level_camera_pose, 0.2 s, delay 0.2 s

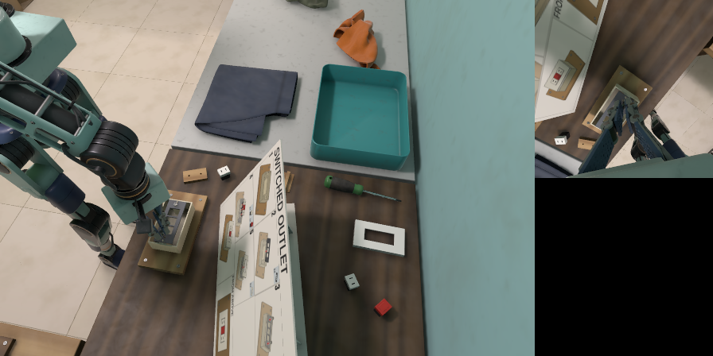R -243 700 332, 0 100 0, -78 0 -63, 7. Base. Camera 1601, -1 83 55, 100 1 0
R439675333500600500422500437007 B500500500

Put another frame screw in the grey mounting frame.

R439676333500600500422500438000
